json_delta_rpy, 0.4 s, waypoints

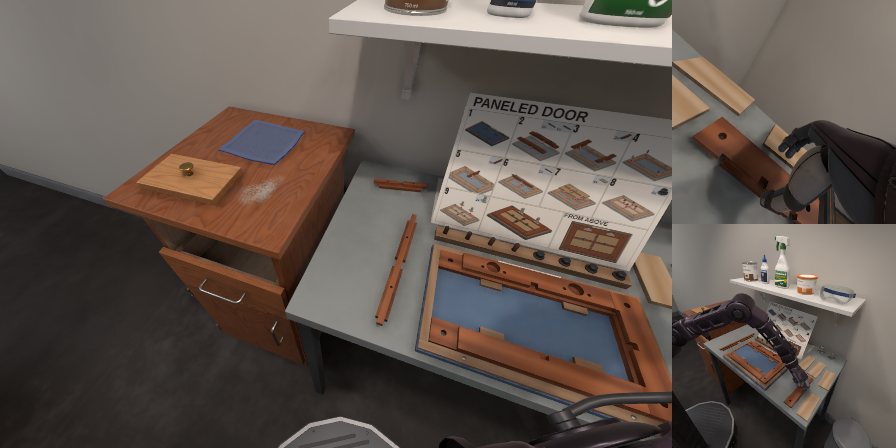R 93 -696 56, 0 1 -100, -50 -86 -1, 50, tips 12 7 105, 20 70 105, 6 70 105, -8 34 55, -18 33 49. Base. Camera 127 -18 515, 66 -11 -74, -17 -98 0

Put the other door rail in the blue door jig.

{"arm": {"position": {"x": -7.5, "y": -11.5, "z": -13.1}, "rotation": {"roll": -0.3, "pitch": 0.1, "yaw": 0.1}, "thumb": {"thumb_x": 0.0, "thumb_y": 0.1, "thumb_z": 0.0}, "index": {"index_x": -0.1, "index_y": -0.2, "index_z": -0.3}, "middle": {"middle_x": 0.0, "middle_y": 0.1, "middle_z": 0.0}, "ring": {"ring_x": 0.0, "ring_y": 0.1, "ring_z": 0.2}, "little": {"little_x": 0.1, "little_y": -0.2, "little_z": 1.4}}, "base": {"forward": -0.1, "left": 0.1, "turn_left": 0.0}}
